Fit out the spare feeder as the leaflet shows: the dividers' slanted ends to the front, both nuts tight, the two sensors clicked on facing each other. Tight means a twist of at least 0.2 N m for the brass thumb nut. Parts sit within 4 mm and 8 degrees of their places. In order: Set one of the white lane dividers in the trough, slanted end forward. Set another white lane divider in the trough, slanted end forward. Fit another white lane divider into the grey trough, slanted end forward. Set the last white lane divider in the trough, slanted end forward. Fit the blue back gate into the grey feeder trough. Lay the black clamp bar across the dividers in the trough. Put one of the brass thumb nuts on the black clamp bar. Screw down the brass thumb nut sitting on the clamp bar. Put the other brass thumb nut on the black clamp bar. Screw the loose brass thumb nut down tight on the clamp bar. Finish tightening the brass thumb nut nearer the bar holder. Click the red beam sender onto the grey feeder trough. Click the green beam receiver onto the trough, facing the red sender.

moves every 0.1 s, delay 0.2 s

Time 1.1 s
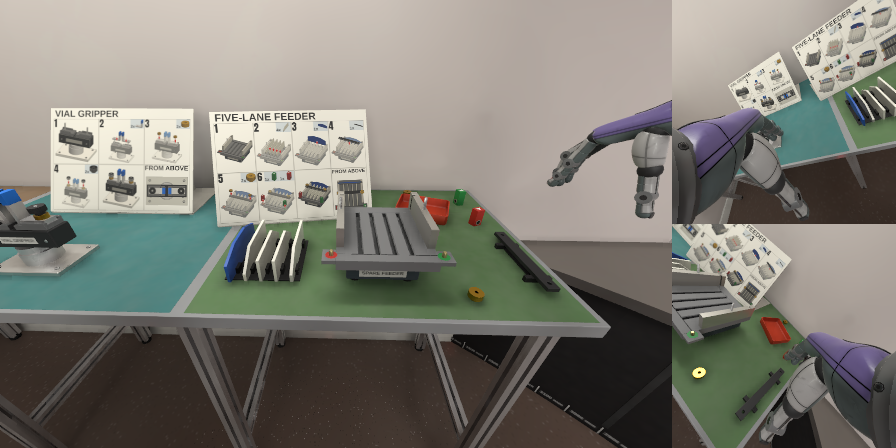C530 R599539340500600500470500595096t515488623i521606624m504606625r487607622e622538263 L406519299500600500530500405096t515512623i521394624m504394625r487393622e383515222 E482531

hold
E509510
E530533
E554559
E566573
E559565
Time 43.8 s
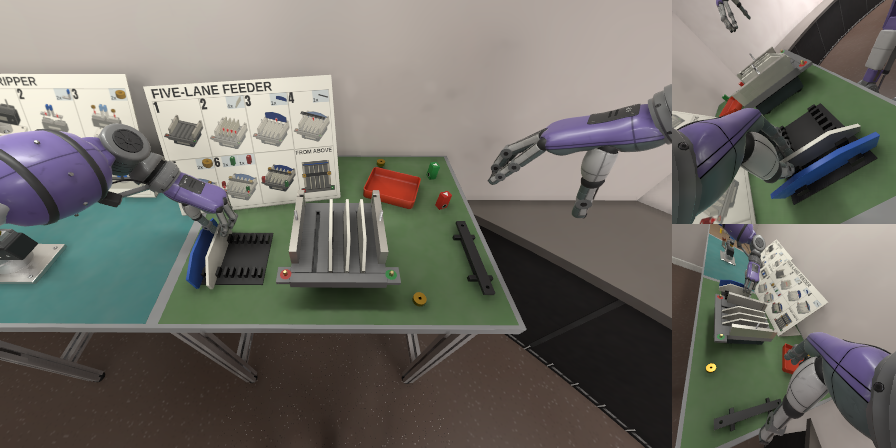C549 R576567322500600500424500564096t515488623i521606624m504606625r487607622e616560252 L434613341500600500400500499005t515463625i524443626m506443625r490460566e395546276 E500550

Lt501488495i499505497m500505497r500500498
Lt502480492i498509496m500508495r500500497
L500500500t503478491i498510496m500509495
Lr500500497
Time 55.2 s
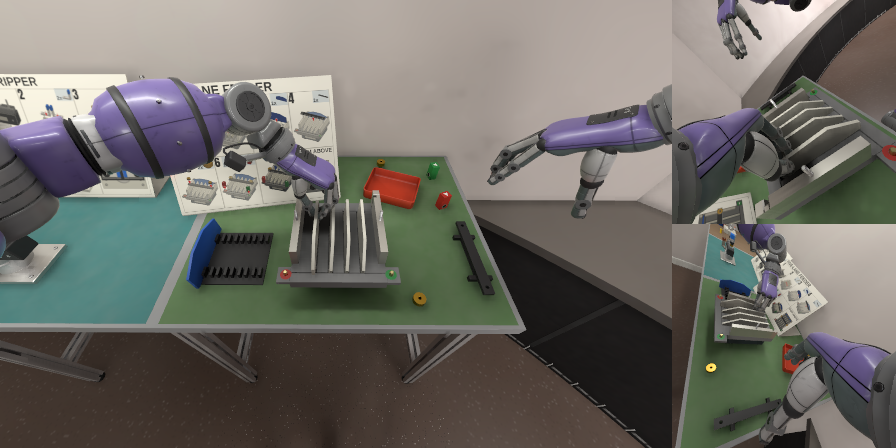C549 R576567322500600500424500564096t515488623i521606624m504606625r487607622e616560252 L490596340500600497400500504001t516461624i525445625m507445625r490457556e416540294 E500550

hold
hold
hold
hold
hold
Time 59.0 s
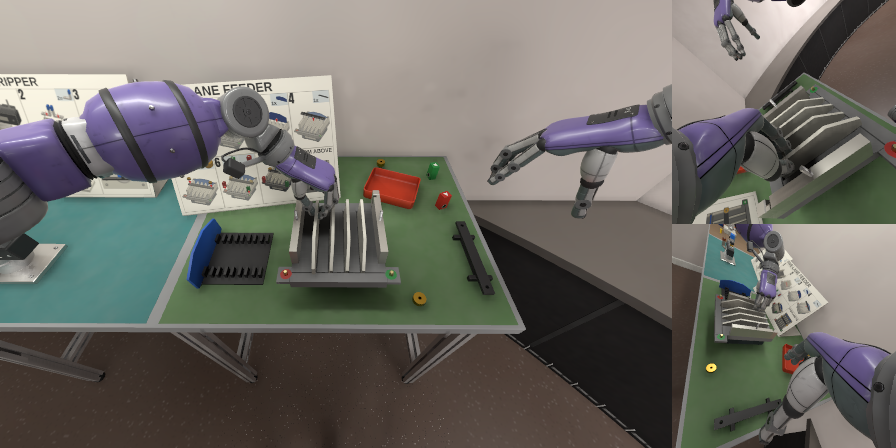C549 R576567323500600500424500564096t515488623i521606624m504606625r487607622e616560252 L490596340500600503400500504001t516461624i525445625m507445625r490457556e413540293 E500550

hold
hold
hold
hold
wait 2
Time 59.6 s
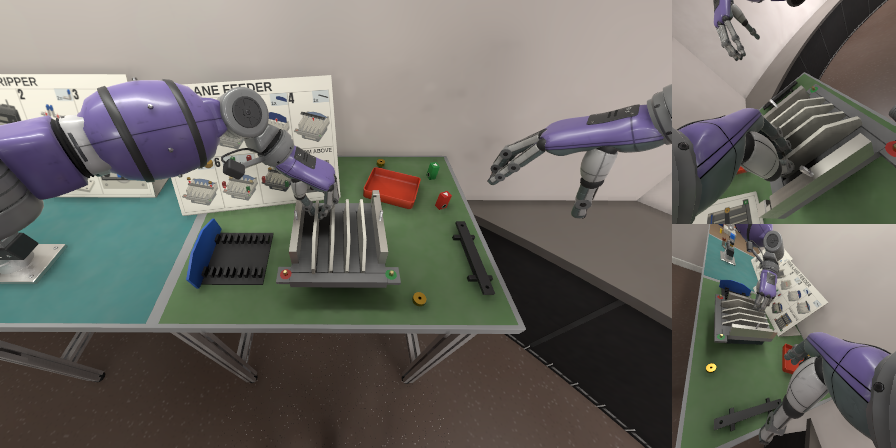C549 R576567323500600500424500564096t515488623i521606624m504606625r487607622e616560252 L490596340500600504400500504001t516461624i525445625m507445625r490457556e413539293 E500550

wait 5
Lt500482493i496512495
hold
hold
hold
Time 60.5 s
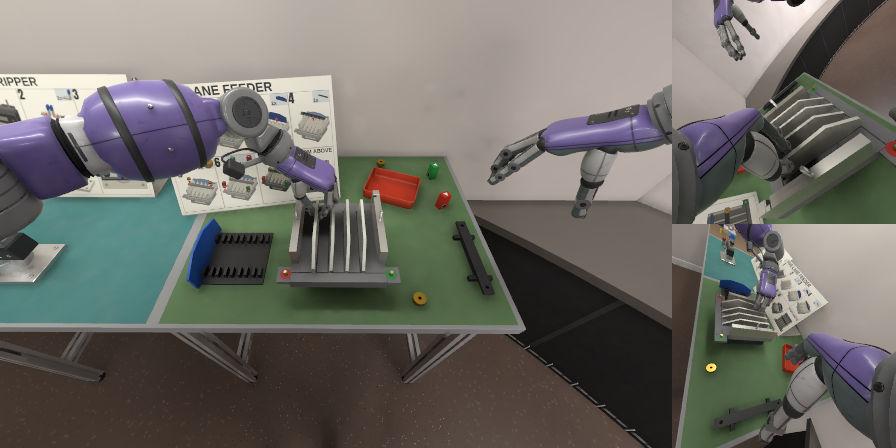C549 R576567323500600500424500564096t515488623i521606624m504606625r487607622e616560252 L490596340500600504400500504001t516461624i524445625m507445625r490457556e413539293 E500550

hold
hold
hold
hold
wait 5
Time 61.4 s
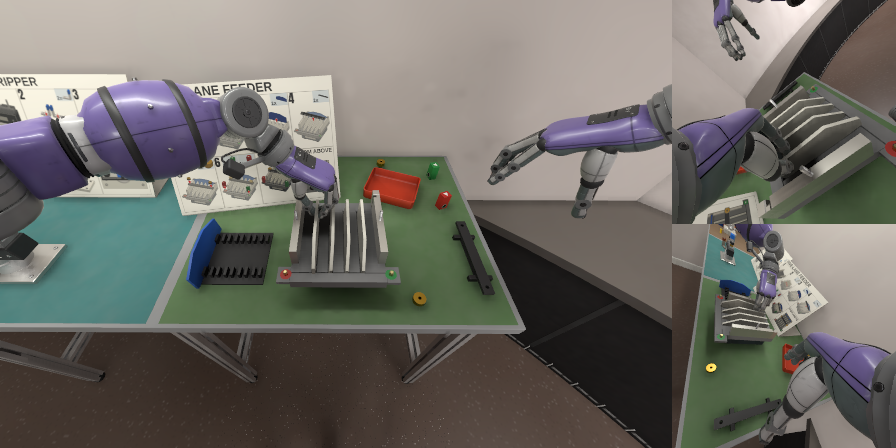C549 R576567323500600500424500564096t515488623i521606624m504606625r487607622e616560252 L490596340500600504400500504001t515461624i523445625m507445625r490457556e413539293 E500550

hold
hold
hold
hold
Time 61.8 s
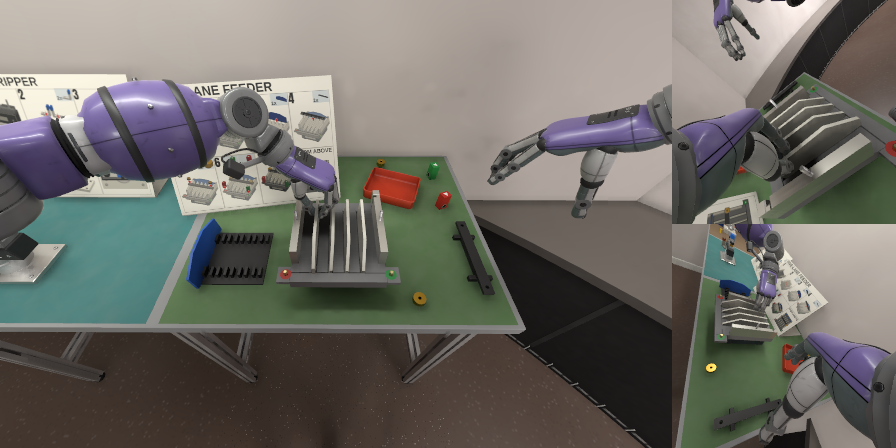C549 R576567323500600500424500564096t515488623i521606624m504606625r487607622e616560252 L490596340500600504400500504001t515461624i523445625m507445625r490457556e413539293 E500550

L500495501
L500487500
L500482500
L500483499
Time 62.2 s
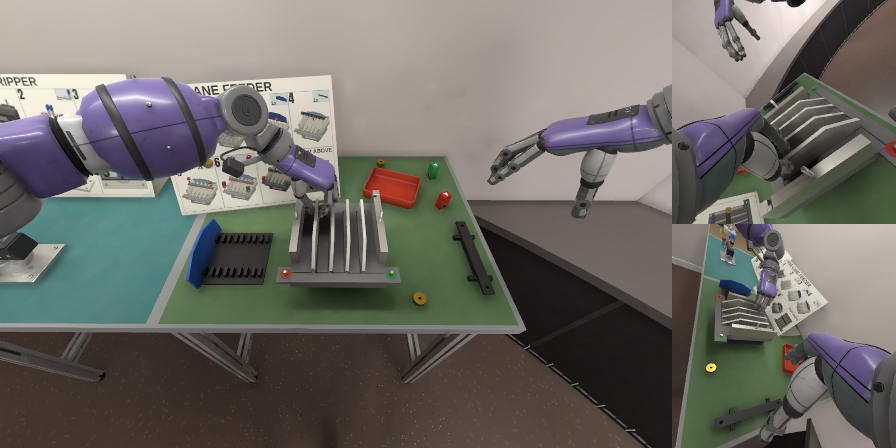C549 R576567322500600500424500564096t515488623i521606624m504606625r487607622e616560252 L490595340500600504400500504001t515461624i523445625m506445625r490457556e413538293 E500550

L500490499
hold
hold
hold
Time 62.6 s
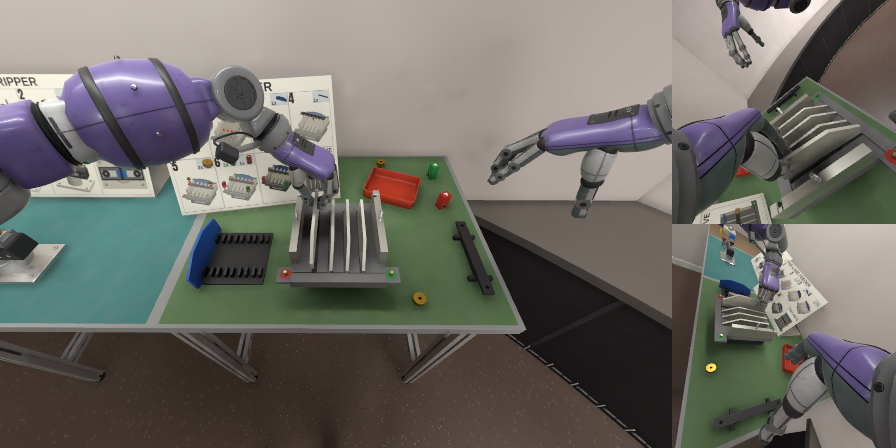C549 R576567322500600500424500564096t515488623i521606624m504606625r487607622e616560252 L490589340500600504400500504001t515461624i522445625m506445625r490457556e412536293 E500550

hold
hold
hold
hold
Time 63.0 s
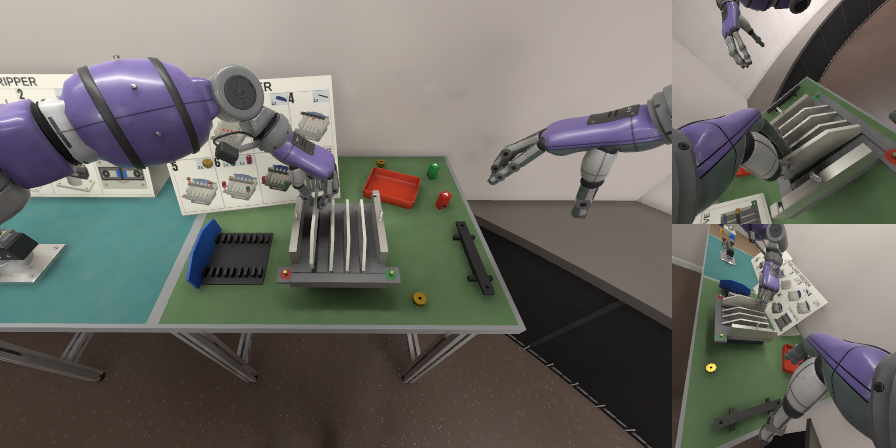C549 R576567322500600500424500564096t515488623i521606624m504606625r487607622e616560252 L490589340500600504400500504001t515461624i522445625m506445625r490457556e412536293 E500550

hold
hold
hold
hold
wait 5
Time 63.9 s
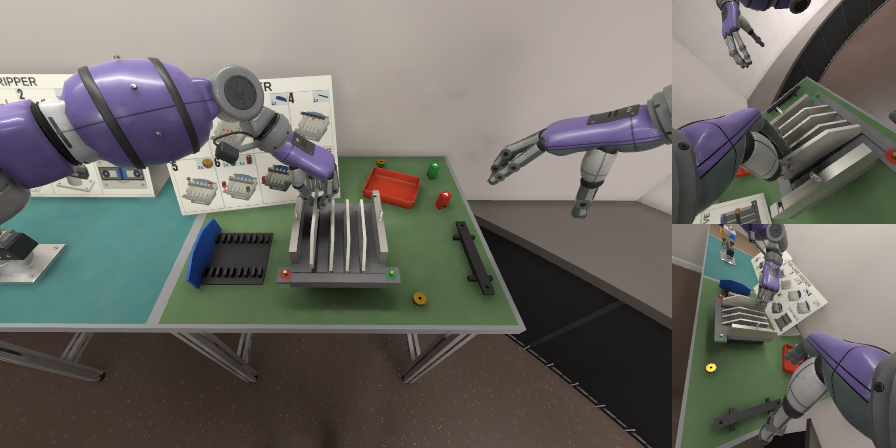C549 R576567322500600500424500564096t515488623i521606624m504606625r487607622e616560252 L490589340500600504400500504001t515461624i522445625m506445625r490457556e412536293 E500550

hold
hold
hold
hold
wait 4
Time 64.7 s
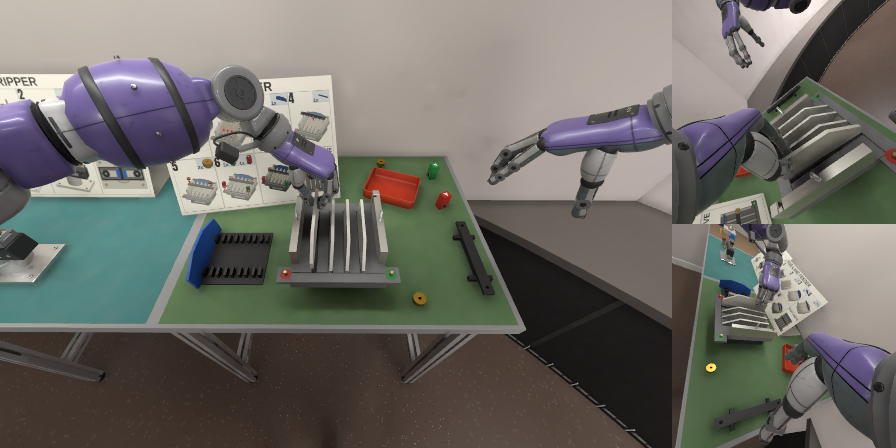C549 R576567322500600500424500564096t515488623i521606624m504606625r487607622e616560252 L490589340500600504400500504001t515461624i522445625m506445625r490457556e412536293 E500550

hold
hold
hold
hold
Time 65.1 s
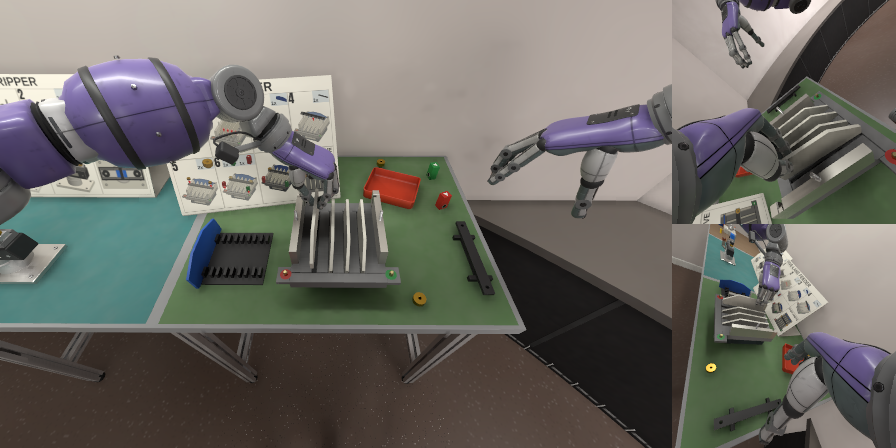C549 R576567322500600500424500564096t515488623i521606624m504606625r487607622e616560252 L490589340500600504400500504001t515461624i522445625m506445625r490457556e412536293 E500550

hold
hold
L500501501500499500500
L500503501501497500500
L500506500
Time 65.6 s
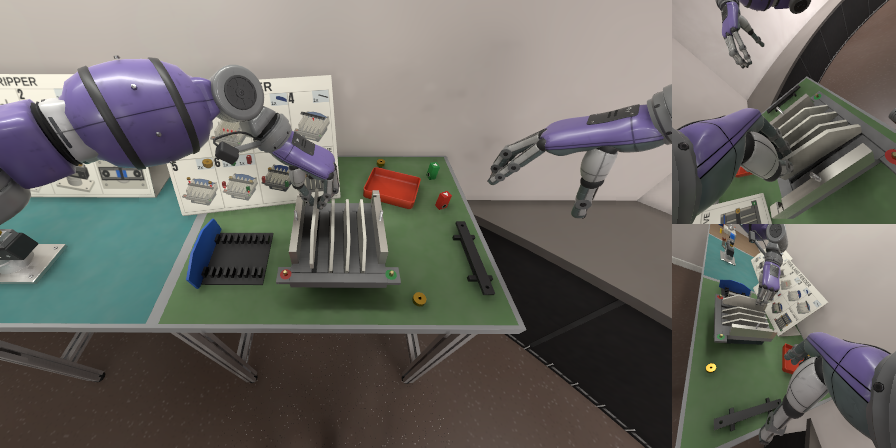C549 R576567322500600500424500564096t515488623i521606624m504606625r487607622e616560252 L490589340500600504400500504001t515461624i522445625m506445625r490457556e412536293 E500550

L500507500
L500508500
L500507500
L500504498
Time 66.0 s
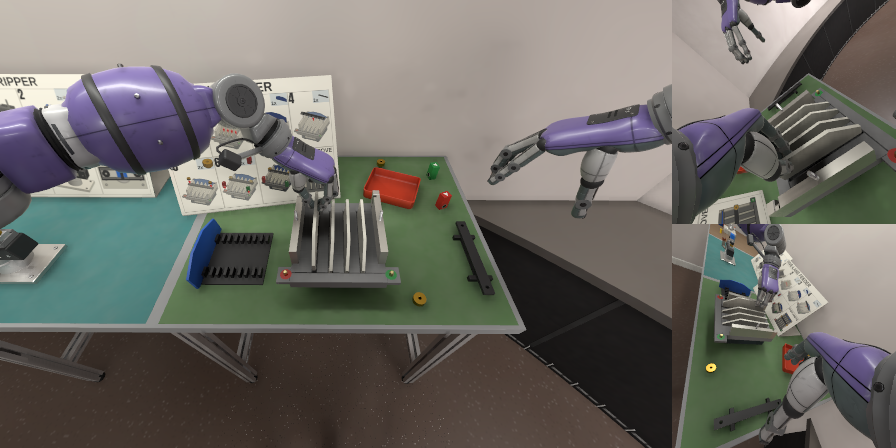C549 R576567322500600500424500564096t515488623i521606624m504606625r487607622e616560252 L490592340500600505400500501001t515461624i522445625m506445625r490457556e412537292 E500550

L500501496i499511495
L500502497
L500504500498500500500
L500505501497500500500
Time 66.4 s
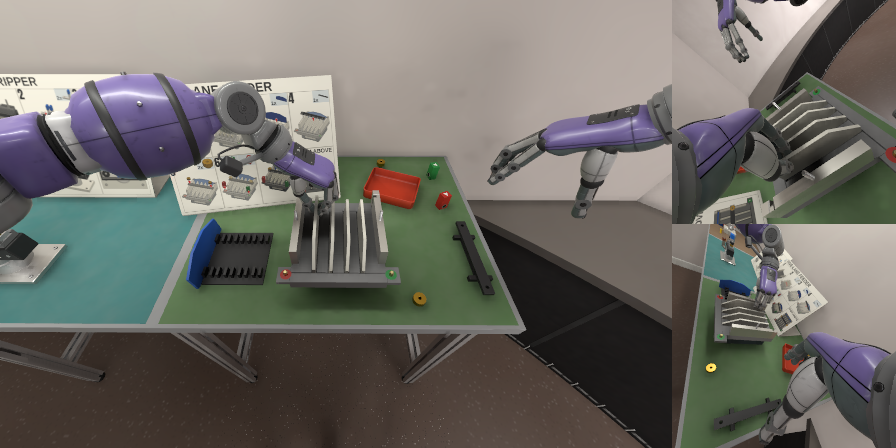C549 R576567322500600500424500564096t515488623i521606624m504606625r487607622e616560252 L490593339500600506400500501001t515461624i523445625m506445625r490457556e412538292 E500550

L500505500497500500500
L500505500497500500500
L500505500497500500500
L500504500
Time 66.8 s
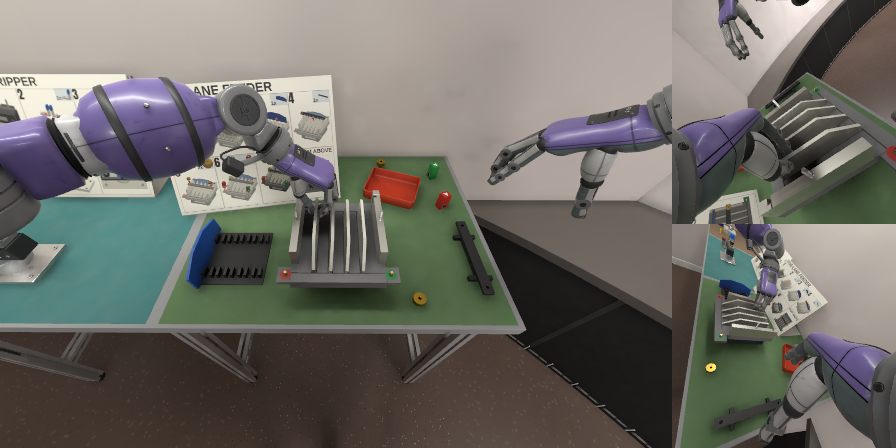C549 R576567322500600500424500564096t515488623i521606624m504606625r487607622e616560252 L490595340500600502400500501001t515461624i524445625m506445625r490457556e413539292 E500550

hold
L500501498499501500500
Le501496501
hold
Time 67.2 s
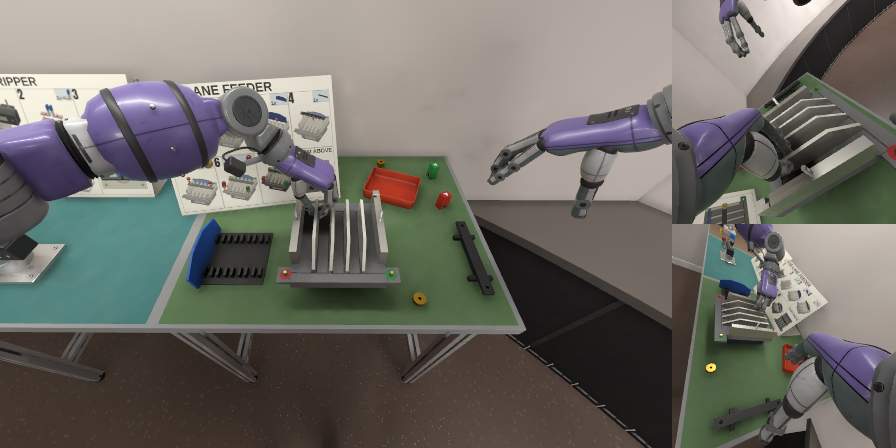C549 R576567322500600500424500564096t515488623i521606624m504606625r487607622e616560252 L490596340500600500400500501001t515461624i524445625m506445625r490457556e414540293 E500550

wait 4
Lt502487495i498507497m499506497
Lt500496499i500502499m500502499
Lt500501500i500499500m500499500
Lt500501500i500499500m500498500
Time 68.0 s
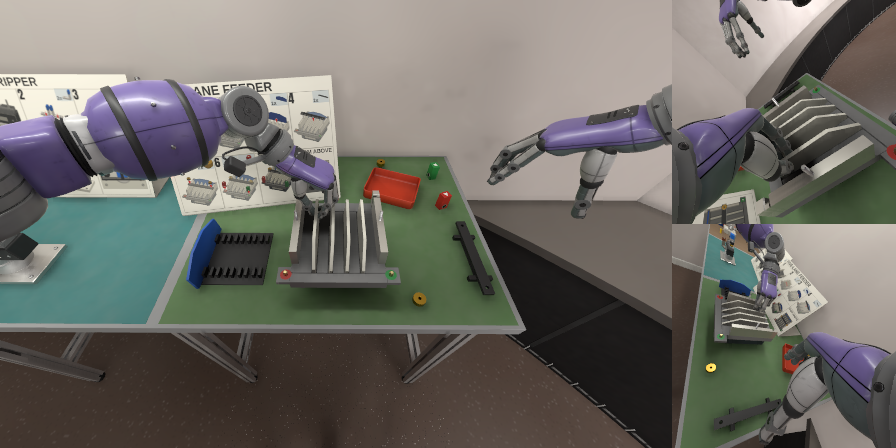C549 R576567323500600500424500564096t515488623i521606624m504606625r487607622e616560252 L490596340501600500400501501001t515461624i524445625m506445625r490457556e414539293 E500550

Lt500501500i500498500m500498500
Lt500502500i500497500m500497500
L501500500m500496500
Lt500501499i500499500
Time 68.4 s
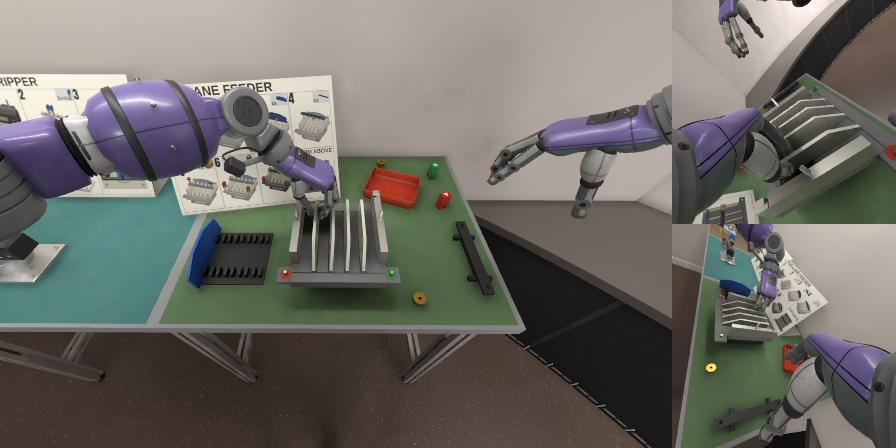C549 R576567323500600500424500564096t515488623i521606624m504606625r487607622e616560252 L490597340501600500400501502005t514464624i524444625m506444624r490457556e414539293 E500550

Lm501495501
Lm501494502
L501497500
L501488500m501494502
L500478500t500501500i500498500m501492502
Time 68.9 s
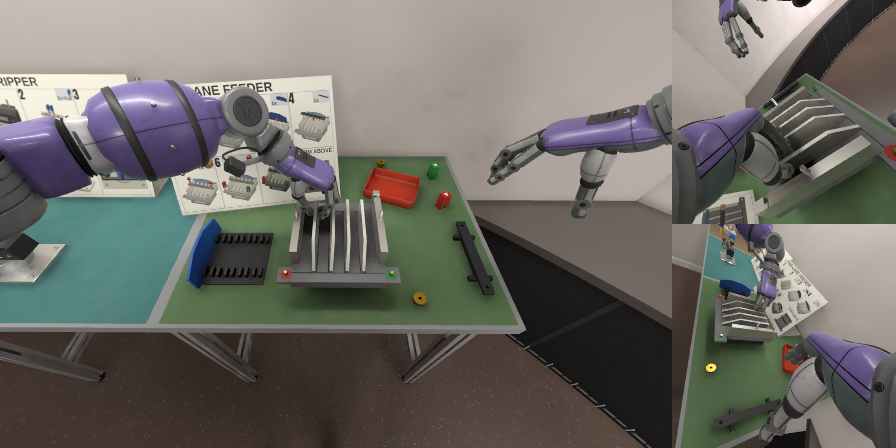C549 R576567323500600500424500564096t515488623i521606624m504606625r487607622e616560252 L490597340501600499400501502007t514465624i524442625m506444623r490457556e414539293 E500550

L494470500t500502501m500497501r500501502
L484468498m499500500r500501505
L468475496500499501500t501502501m499502500r500503506
L455486494t501501500i500499500r500502506e470492479
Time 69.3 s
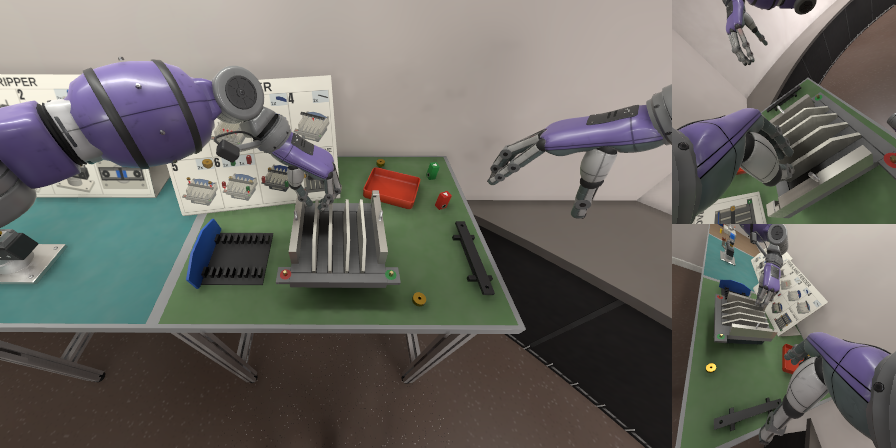C549 R576567323500600500424500564096t515488623i521606624m504606625r487607622e616560252 L489588340500600500400500502013t514466624i524440625m507436625r490457556e412535293 E500550

L447498493m500501500r500501505e468497475
L447507492r500500504e471503474
L447514493e474506474
L449518493e478507476
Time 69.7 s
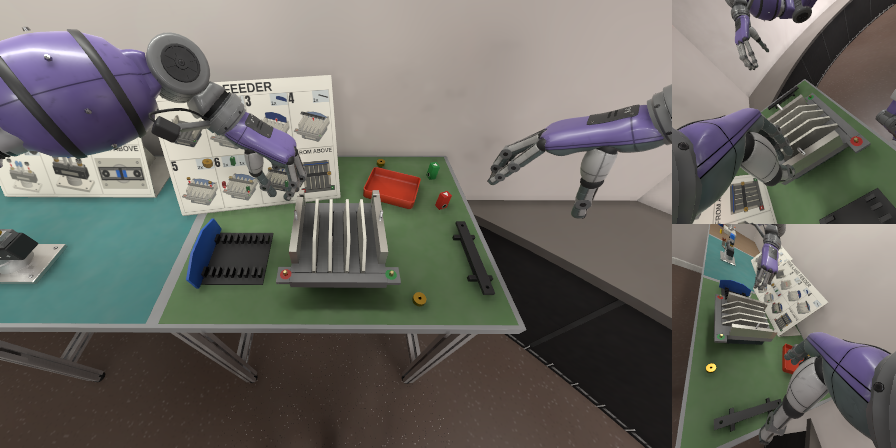C549 R576567322500600500423500564096t515488623i521606624m504606625r487607622e616560252 L472581338500600500400500501014t515468624i524439625m506438625r490460563e401532285 E500550

L450521493e481507477
L451522494500499500500e484507479
L453525494e487507481
L457527494
